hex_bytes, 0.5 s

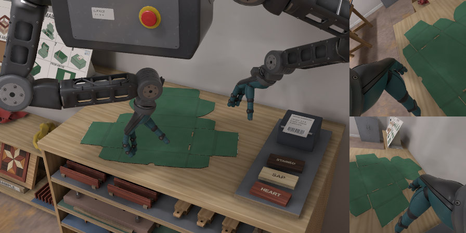R 200 762 1223, -23 95 -22, -41 11 91, 96, tips 15 -12 123, 21 106 124, 4 106 125, -13 107 122. L -94 798 1084, 41 91 -10, 88 -42 -20, 96, tips 15 12 123, 21 -106 124, 4 -106 125, -13 -107 122. Base. Camera 897, -1 54 84, 100 2 0

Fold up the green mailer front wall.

B83B41A6481874A3FD000800800800800800800800800800800800800800800800800800800000800800800800800800800800800800800800800800800
